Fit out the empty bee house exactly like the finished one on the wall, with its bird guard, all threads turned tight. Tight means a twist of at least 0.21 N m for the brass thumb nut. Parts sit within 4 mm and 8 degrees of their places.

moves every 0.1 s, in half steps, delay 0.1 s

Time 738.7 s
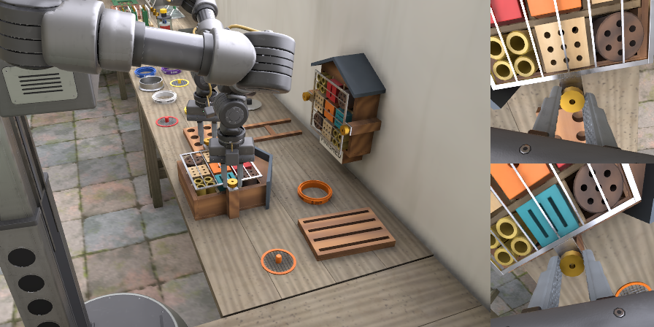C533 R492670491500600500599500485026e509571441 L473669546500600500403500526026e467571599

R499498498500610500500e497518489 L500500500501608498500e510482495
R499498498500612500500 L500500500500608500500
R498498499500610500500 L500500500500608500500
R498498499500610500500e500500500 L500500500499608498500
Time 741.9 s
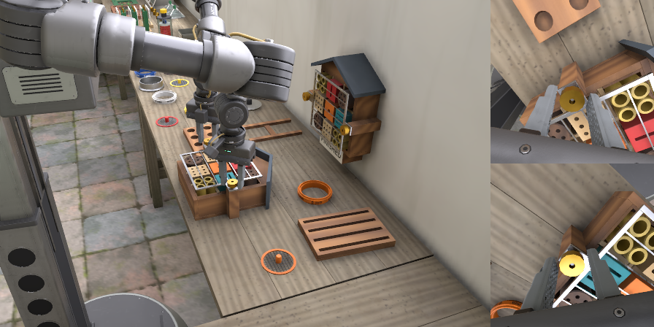C533 R492670491500600500401500514036e509570441 L473669546500600500598500482036e471564596

R500498500500392500500 L498500499500392500500
R498500499500392500500e502474515 L498500499500392500500
R500500500500394500500 L500500500500392500500
R500500500500392500500 L500500500500392500500
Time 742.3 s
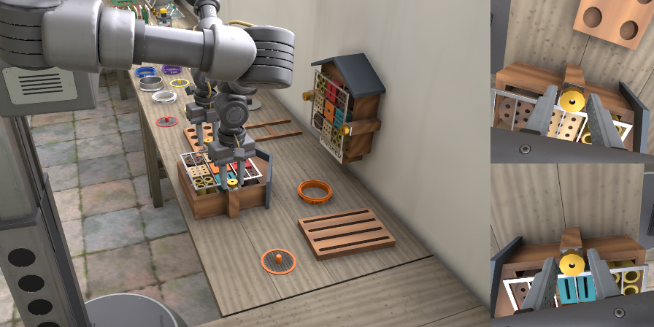C533 R492670491500600500421500439036e510565445 L473669546500600500581500558036e469568598

R500500500502392501500 L500500500500392500500e494512505
R500500500500390500500e500490506 L500500500500390500500
R501498498500390500500 L501500498500390500500
R498500499500390500500e499498502 L500500500500390500500
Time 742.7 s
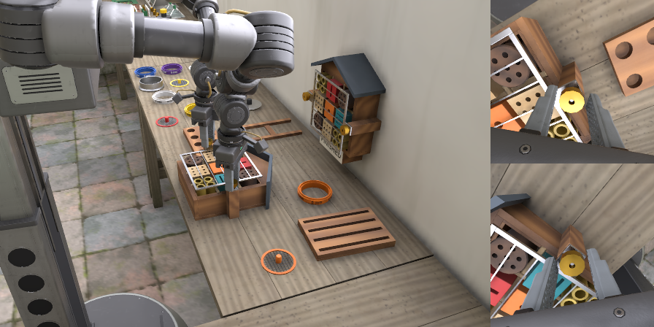C533 R492670491500600500489500401036e510562447 L473669546500600499514500599036e467571600

R500500500500392500500 L498500499500392500500
R500500500500392500500e501502498 L500500500500392500500
R500498500502390501500e501502496 L500500500500390500500
R498500499502390501500e502502494 L500500500500390500500
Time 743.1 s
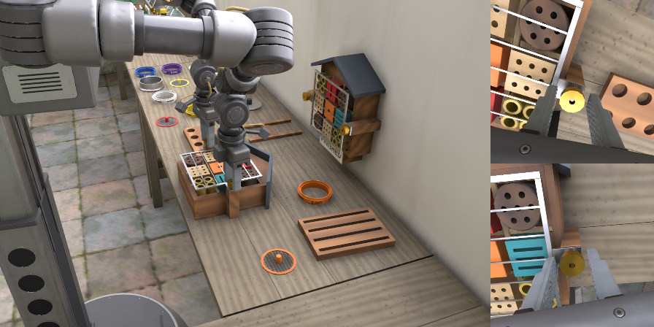C533 R492670491500600500564500424036e510562447 L473670546500600499438501579036e465575601

R500500500500392500500e500500500 L500498500499392502500
R500500500500392500500 L498500499499392502500e506490495
R500500500500392500500e500500500 L500500500502392501500
R500500500500392500500e501502496 L501500498500392500500
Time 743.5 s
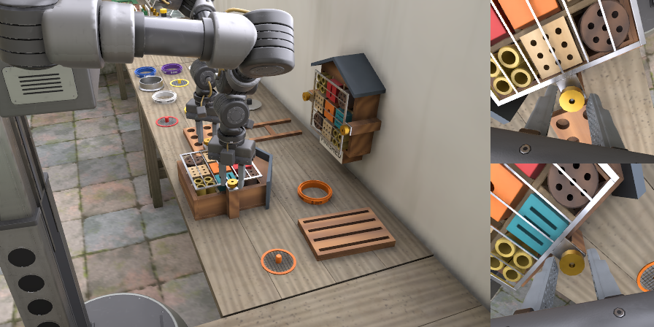C533 R492670491500600500600500493036e510561447 L472670546500600500401500511036e465575601

R501500498500390500500e500506494 L501500498500390500500e497506503
R500498500500390500500 L500500500500390500500e503494497
R498500499500390500500e501500498 L499500502500390500500
R498500499500398500500 L500500500499398502500
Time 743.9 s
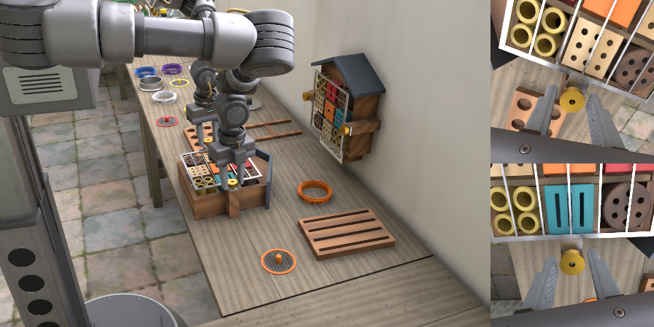C533 R492670491500600500574500567036e510561447 L473670546500600500424500435036e465576601

R500500500500436500500 L498498499499436502500e498504501
R502498501500476500500 L500498500500476500500
R500500500 L500500500
hold
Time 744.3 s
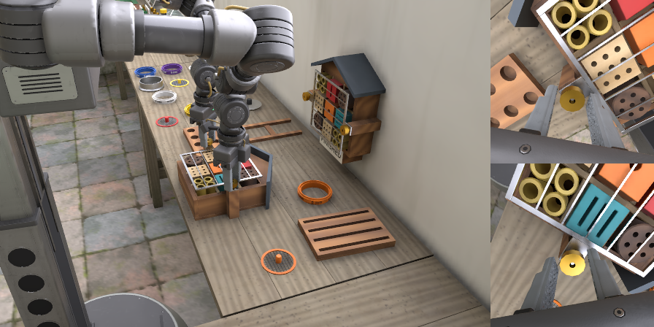C533 R492670491500600500543500591036e510560448 L473669546500600500454500411036e465576601

hold
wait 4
R500500500500500500464 L500500500500500500464
hold
hold
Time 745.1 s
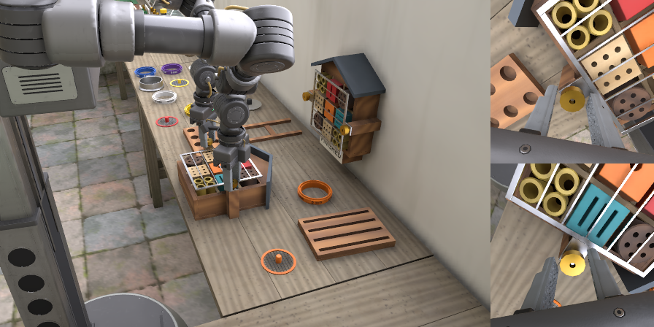C533 R492670491500600500543500590035e510561448 L473670546500600500454500411036e465576601

hold
R498500499
hold
R498500499500524500500 L500500500500524500500
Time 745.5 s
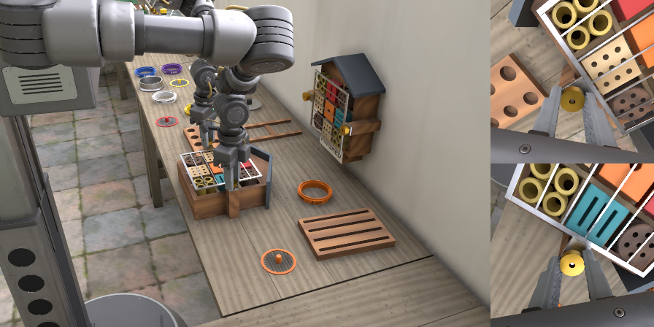C533 R492670491500600500543500590026e510561448 L473670546500600500454500411026e465576601

R498500499500566500500 L500500500500568500500
R498500499500598500500 L500500500500598500500
R498500499500610500500 L500500500500608500500e510480495
R498500499500610500500 L500500500500608500500
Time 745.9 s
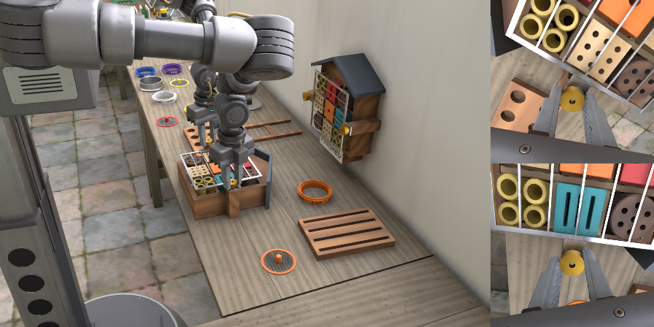C533 R492670491500600500587500549026e510565445 L473670546500600500411500455026e466574600

R498500499500610500500 L500500500501610498500
R500500500500608500500 L500498500501608498500
R500500500500610500500 L500498500500610500500e511480493
R500500500500610500500 L500498500500610500500
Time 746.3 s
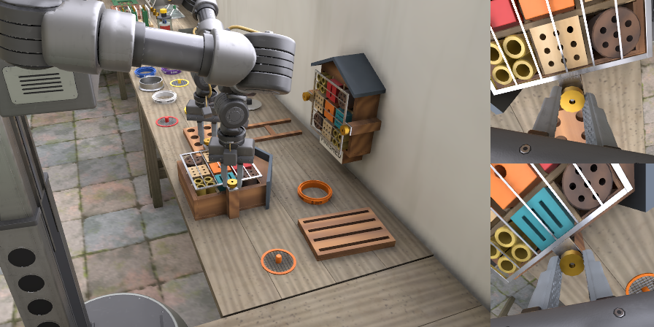C533 R492670491500600500596500471026e509571441 L473670546500600500405500533026e468570599

R500500500500610500500 L500498500501610498500
R500500500500608500500 L498498499500608500500
R500500500500610500500e497512495 L498498499500610500500e509480492
R500500500500610500500e499500502 L498498499498610499500
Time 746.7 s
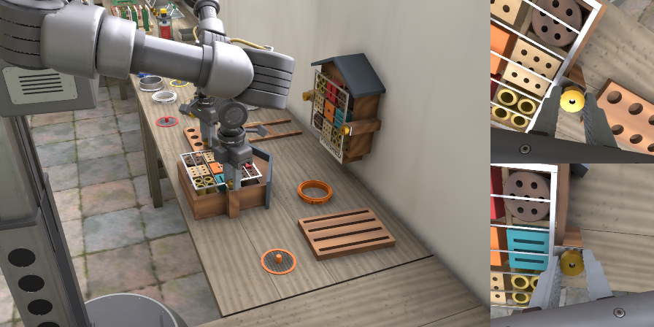C533 R492670491500600500545500411026e508575439 L473670546500600500458500591026e470567597

R500500500500610500500e499500502 L498498499498610499500
R500500500500608500500e501494502 L498498499498610499500
R500500500500608500500 L498498499498610499500
R500500500500608500500e500504500 L498498499498608499500e500496500
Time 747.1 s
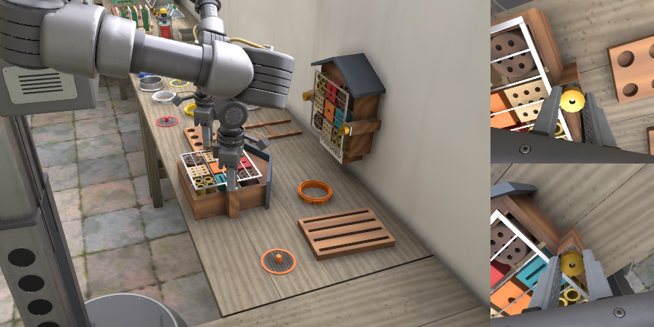C533 R492670491500600500468500405026e508575439 L473670546500600500537500593026e471564595

R500500500500610500500e501496502 L498498499500610500500
R500500500499608502500 L500498500500608500500e501494502
R500500500499608502500e500498500 L500498500500608500500
R500500500500610500500e500498500 L500498500500610500500e496506507
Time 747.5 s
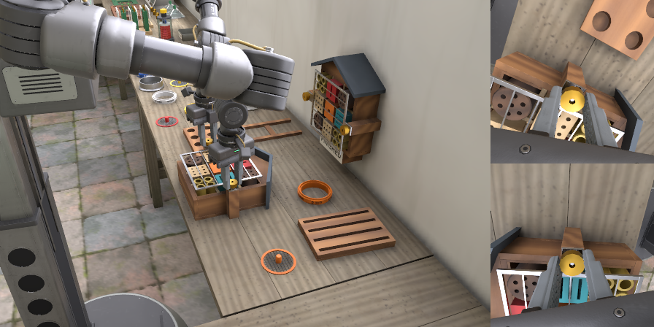C533 R492670491500600500409500458026e508575439 L473670546500600500592500538026e472563595

R498500499500610500500e500500500 L500498500500610500500
R498500499499610502500e500498500 L500498500500610500500e501500504
R498500499499608502500 L499498502500610500500e496504505
R498500499500608500500e500500500 L500498500500608500500
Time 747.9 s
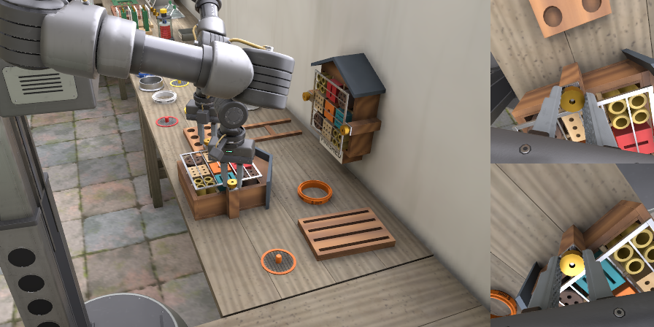C533 R492670491500600500404500527026e508575439 L473670546500600500595500468026e471563595

R498498499500610500500e501498498 L500498500500608500500
R498498499500584500500 L500498500500584500500
R498498499500542500500 L500498500500542500500
hold
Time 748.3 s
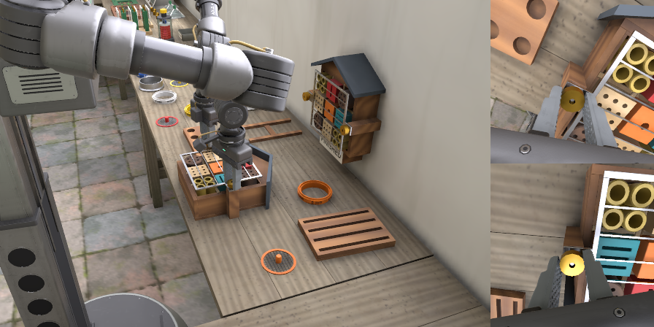C533 R492670491500600500443500582026e508576439 L473670546500600500553500415026e472562594

hold
R498498499500500500510 L500498500500500500510
hold
hold
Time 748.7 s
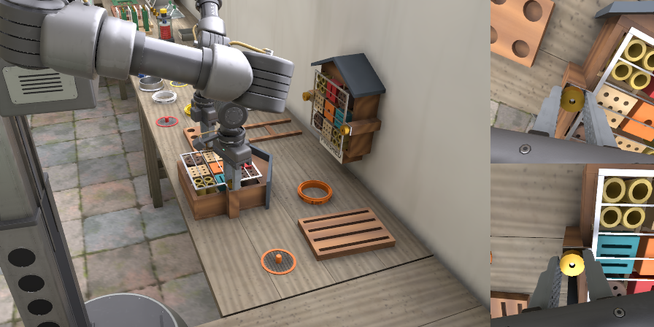C533 R492670491500600500443500582036e508576439 L473670546500600500553500415036e472562594

hold
R500500500500492500500 L499500502500492500500
R500500500500454500500 L500500500500456500500
R500500500500414500500e506478508 L498500499500416500500
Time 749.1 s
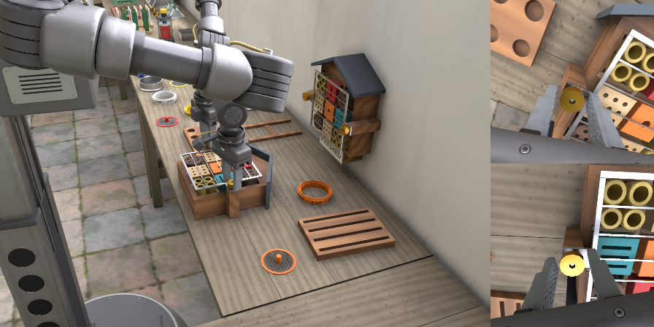C533 R492670491500600500433500574036e508576439 L473670546500600500564500423036e472562595

R500500500500396500500 L498500499500394500500
R500500500500390500500 L500500500500390500500
R500498500500392500500e504472514 L500500500500392500500
R500500500500392500500 L500500500500392500500
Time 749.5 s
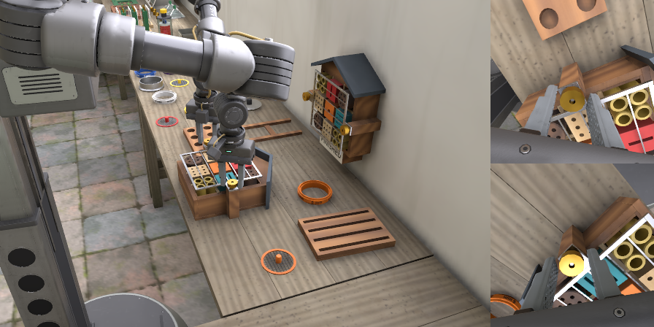C533 R492670491500600500400500505036e509570441 L473670546500600500600500491036e470566597

R500500500500390500500 L498500499500390500500
R500500500500392500500 L498500499500392500500e493512508
R500498500500390500500 L500498500500390500500
R500500500500390500500e501472517 L500500500500390500500
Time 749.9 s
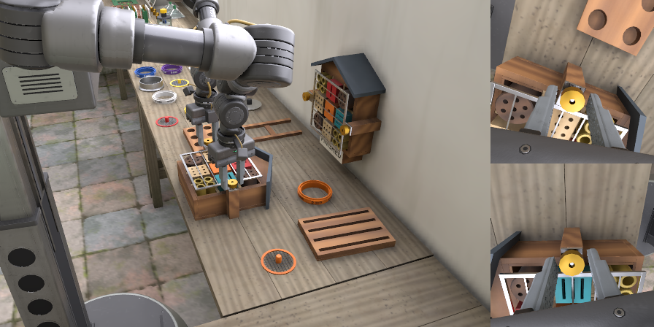C533 R492670491500600500428500431036e510566444 L472669546500600500576500565036e468570599

R500500500500390500500 L500500500500390500500
R500498500500392500500e500488506 L500500500500392500500
R500498500500392500500 L500500500500392500500
R500500500500392500500e500500500 L501500498500392500500
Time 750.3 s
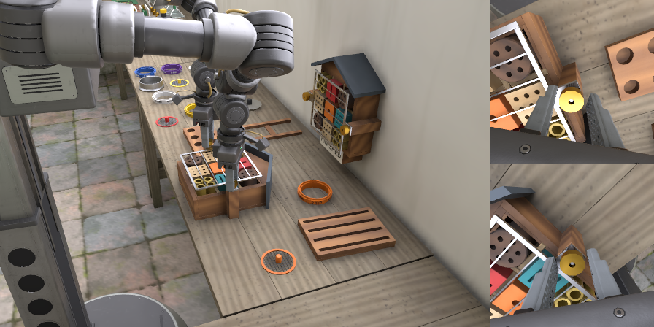C533 R492670491500600500499500400036e510562447 L473670546500600499505501600036e466573600

R500500500500390500500 L500500500500390500500
R499500498500390500500e501504496 L500500500500390500500e495510503
R500500500500392500500 L500500500500392500500
R498500499500392500500e501506496 L498500499500392500500e504496495
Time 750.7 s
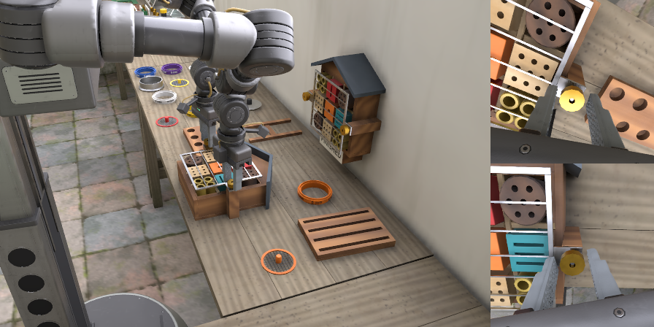C533 R492670491500600500572500430036e510562447 L473670546500600499432501573036e465576601

R500498500500390500500 L500500500500390500500e506490495
R499500498500390500500e500500500 L501498498500390500500
R500500500502392501500e502502494 L500498500499392502500
R500500500500392500500e501502496 L499500502499392502500e502494499
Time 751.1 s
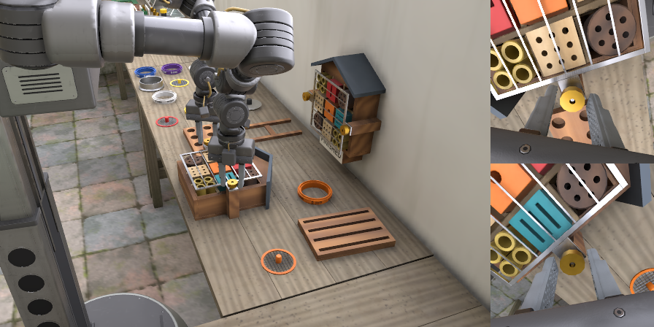C533 R492670491500600500600500504036e510562447 L473669546500600499400500501036e465576601

R500500500500390500500e500500500 L500500500500390500500
R500500500500392500500 L501500498500392500500
R500500500500392500500e501502498 L498500499499392502500e496508501
R499498502500398500500 L499500502500398500500e506488495
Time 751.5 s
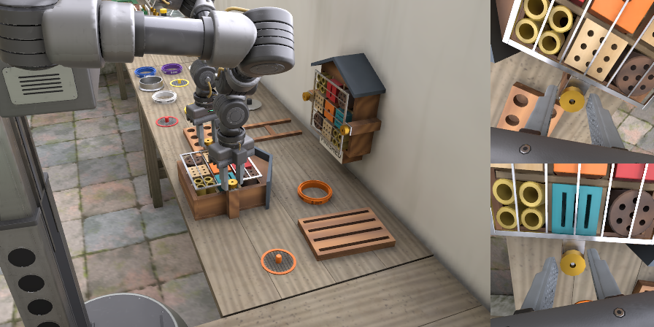C533 R492670491500600500566500575036e510561447 L473670546500600499430500429036e465576601

R500500500500436500500 L500500500500436500500
R501500498500476500500 L501500498500476500500
hold
hold
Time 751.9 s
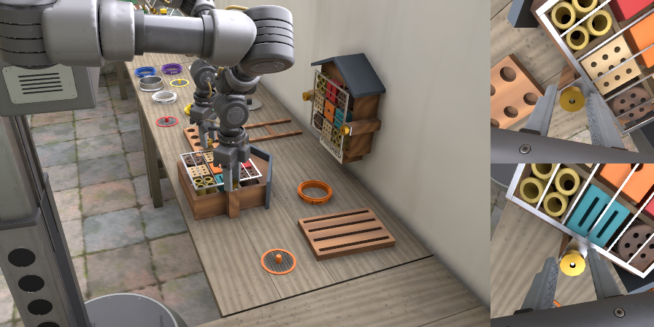C533 R492670491500600500542500591036e510561448 L473670546500600500453500412036e465575601

R500500500500500500464 L499498502500500500464
hold
L500500500
L500500500
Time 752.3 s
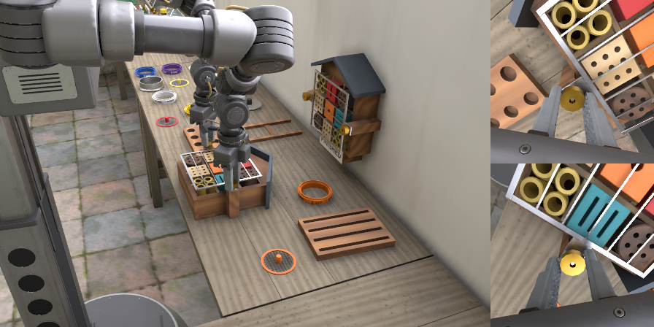C533 R492670491500600500542500591027e510561448 L473669546500600500453500411026e465575601

hold
hold
R498500499500508500500 L500500500500508500500
R498500499500546500500 L500500500500546500500
R498500499500586500500 L500500500500586500500e508486494
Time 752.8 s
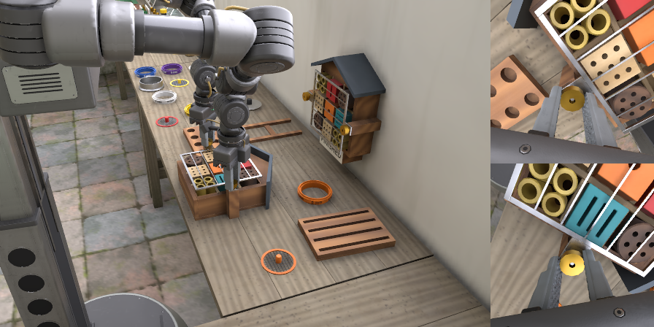C533 R492670491500600500554500584026e510562447 L473669546500600500442500419026e465574601

R498500499500606500500 L500500500500604500500
R498500499500610500500 L500500500500608500500
R498500499500610500500 L500500500500610500500e511480493
R500500500500610500500 L500500500500610500500
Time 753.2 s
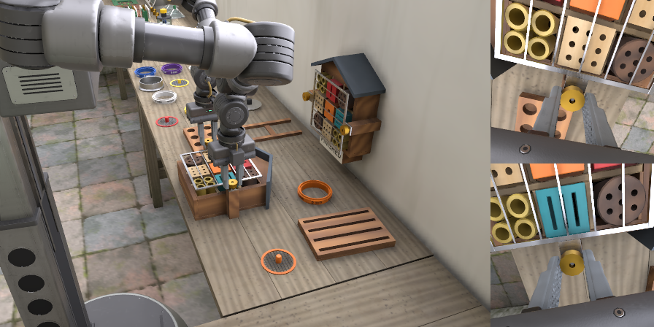C533 R492670491500600500598500521026e510567443 L473669546500600500401500484026e467571599

R500500500500610500500 L500500500500610500500
R500500500500612500500 L500500500501610498500
R500498500500610500500 L498500499501610498500e509484492
R500498500500608500500 L498500499500610500500
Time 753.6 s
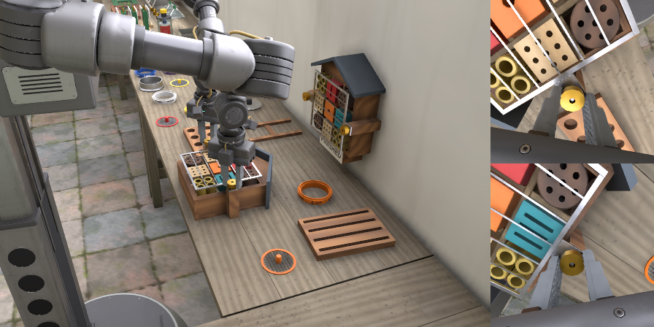C533 R492670491500600500583500444026e509573440 L473670546500600500420500560026e469568598

R500498500500610500500 L498500499500610500500
R500498500500610500500e499502498 L498500499500608500500e511482491
R500498500500608500500e501494502 L498500499498608499500
R500498500500610500500e502494501 L498500499498610499500
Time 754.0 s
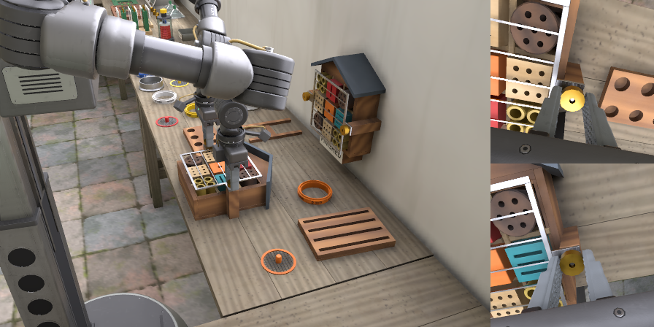C533 R492670491500600500517500401026e508575439 L473670546500600500488500599026e471564596

R500498500500610500500e501496498 L498500499500610500500e501500502
R500498500500610500500 L498500499500610500500
R500498500500610500500e501498498 L498500499498610499500
R500498500500608500500e502496501 L498500499498610499500e494504507
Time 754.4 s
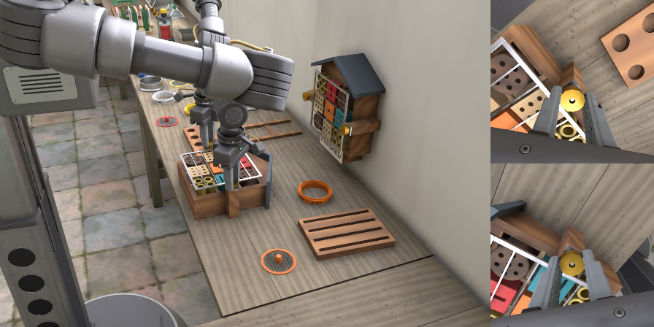C533 R492670491500600500440500420026e508576439 L473670546500600500564500577026e472563595

R500498500500608500500e502494501 L498500499500610500500
R500498500500610500500e502494501 L500500500500608500500
R500498500500610500500 L500500500500608500500e498500506
R500498500500610500500e500500500 L500500500500610500500e493512510
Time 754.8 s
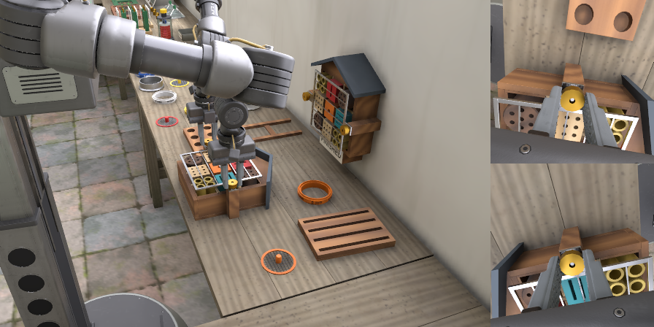C533 R492670491500600500401500487026e508576439 L473670546500600500600500508026e472563595

R500498500500610500500e501500498 L500500500500610500500
R498498499500608500500e502496501 L500500500500608500500
R498498499500610500500e502494501 L500498500500610500500
R498498499500602500500 L500498500500602500500
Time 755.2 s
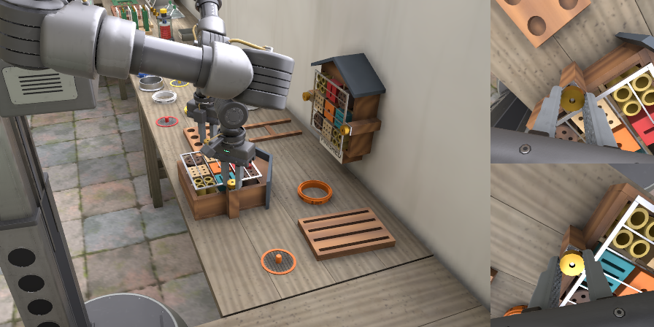C533 R492670491500600500423500563026e508575439 L473670546500600500574500433026e472561594

R498498499500564500500 L500498500500564500500
L500498500500526500500
hold
hold
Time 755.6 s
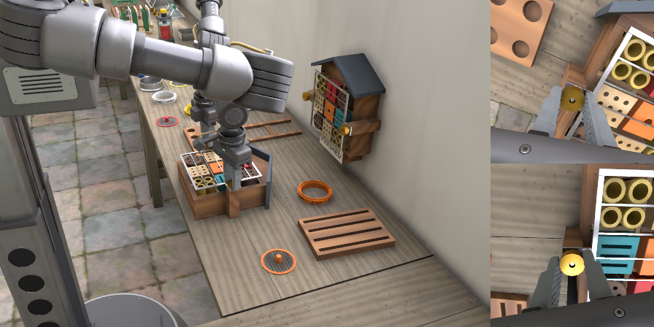C533 R492670491500600500443500582026e508577439 L473670546500600500552500415026e473560593

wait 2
R498498499500500500510 L500498500500498500510
hold
L500498500500500500500
hold
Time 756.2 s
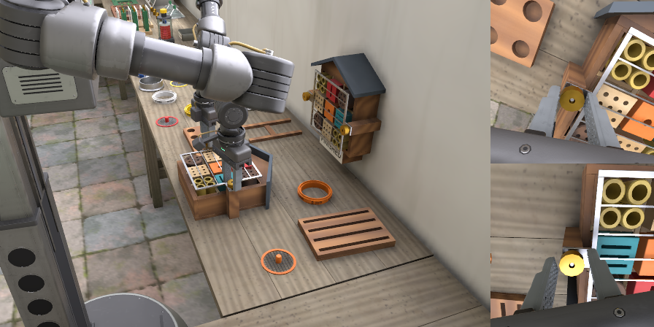C533 R492670491500600500443500582036e508576439 L473669546500600500553500415036e473560593

hold
hold
R500500500500476500500 L498500499500476500500
R500500500500434500500 L498500499500434500500
R500498500500402500500e505476512 L500500500500402500500
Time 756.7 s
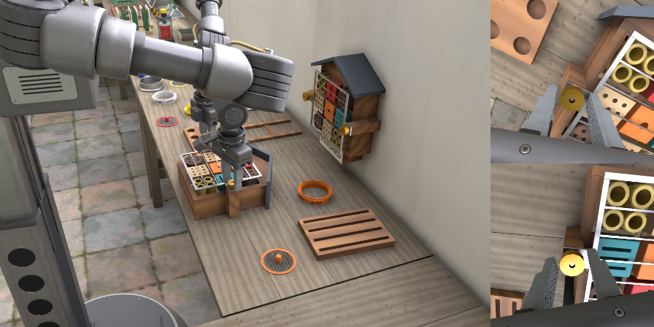C533 R492670491500600500427500568036e508576439 L472669546500600500570500428036e472561594

R500498500500392500500 L500500500500392500500
R500500500500390500500 L499500502500390500500
R500500500500392500500e504474514 L500500500500390500500e493514510
R500500500500392500500 L501500498500392500500
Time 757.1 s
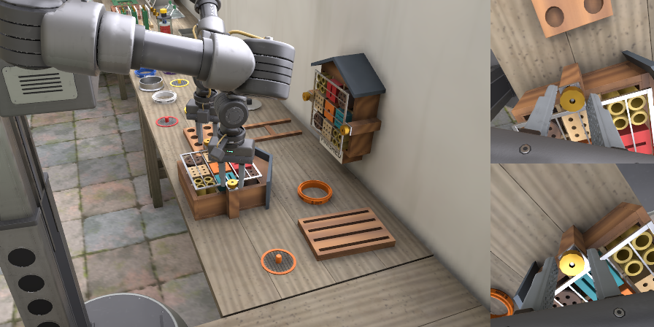C533 R492670491500600500400500495036e509570442 L473670546500600500600500501036e470565597

R500498500500390500500 L500500500500392500500
R498500499500390500500e502474513 L498500499500390500500
R500500500500392500500 L498500499500392500500
R500500500500392500500e501472519 L500500500500392500500
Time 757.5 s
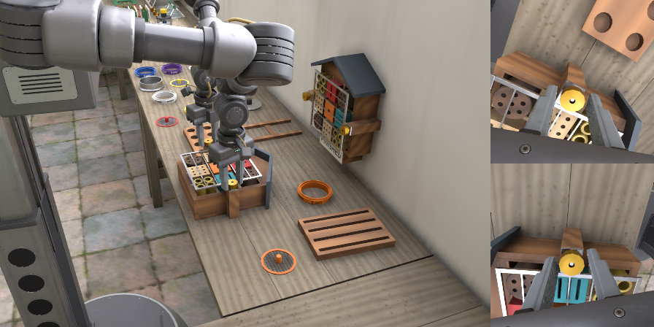C533 R492670491500600500435500424036e510565445 L473669546500600500569500572036e468569598

R500498500500392500500e500482513 L500500500500390500500
R500498500500390500500e501490502 L500500500500390500500
R500500500502390501500 L500500500500392500500
R500500500502390501500e501500498 L500500500500392500500e495510503
